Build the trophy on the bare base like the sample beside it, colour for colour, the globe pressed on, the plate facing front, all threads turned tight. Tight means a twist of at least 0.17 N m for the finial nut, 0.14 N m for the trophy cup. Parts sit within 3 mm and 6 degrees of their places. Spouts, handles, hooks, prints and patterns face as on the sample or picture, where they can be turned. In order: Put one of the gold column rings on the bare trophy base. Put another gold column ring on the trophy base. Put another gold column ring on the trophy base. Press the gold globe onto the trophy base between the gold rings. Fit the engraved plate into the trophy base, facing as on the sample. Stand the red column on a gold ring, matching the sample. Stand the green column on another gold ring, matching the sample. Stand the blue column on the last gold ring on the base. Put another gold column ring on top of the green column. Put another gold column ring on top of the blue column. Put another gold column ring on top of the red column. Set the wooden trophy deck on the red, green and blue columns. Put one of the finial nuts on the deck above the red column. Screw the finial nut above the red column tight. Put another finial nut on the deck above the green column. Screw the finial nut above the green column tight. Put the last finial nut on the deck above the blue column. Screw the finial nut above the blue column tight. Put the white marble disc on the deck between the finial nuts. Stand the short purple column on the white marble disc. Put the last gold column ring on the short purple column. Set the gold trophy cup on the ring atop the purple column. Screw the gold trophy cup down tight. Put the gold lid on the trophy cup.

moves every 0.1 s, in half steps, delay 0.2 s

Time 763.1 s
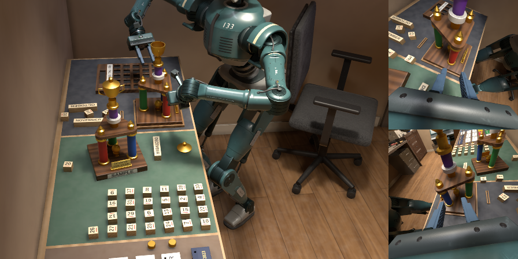C537 R455758707528560425406501466039e464715819 L496769631475576560593501537032e584726592

R423524553523530507500 L527560433477498491500
R424526553524530505500 L520550452483498493500
R426526554524530503500e507500506 L513540470489498495500
R424526555525530501500e500504500 L506528485
R426524556525530501500e498502499 L502514494
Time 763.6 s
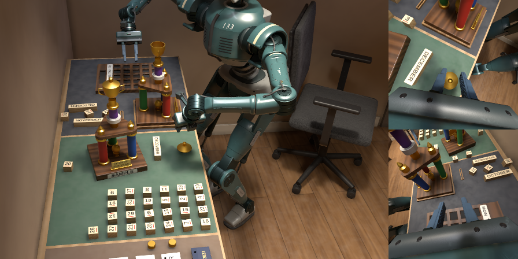C537 R435765721505576435400501493039e468713822 L502784617480586546592500539032e587726592

R433522552523528500500 L501506498
R439518547521526500500
R455516533515518498500
R471510521511512499500
R487504511
